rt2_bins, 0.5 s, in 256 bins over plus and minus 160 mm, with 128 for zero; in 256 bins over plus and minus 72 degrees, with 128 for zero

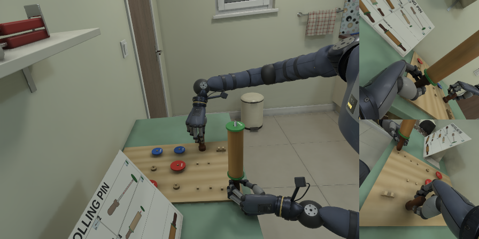R 574 -247 69, 0 0 -100, 21 98 0, 19, tips 15 29 124, 24 62 126, 6 63 125, -10 40 65, -21 39 58. L 436 18 61, 56 -82 -5, -83 -56 -2, 18, tips 16 -28 124, 24 -61 125, 7 -62 125, -10 -43 56, -22 -42 50. Base. Camera 447 639 629, 21 -87 -45, -98 -17 -11

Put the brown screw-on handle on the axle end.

0 127 130 142 128 128 129 245 128 129 128 128 127 127 128 127 128 128 128 125 129 128 126 128 128 128 128 128 128 246 128 128 128 128 128 128 128 128 128 128 128 128 128 128 128 128 128 128
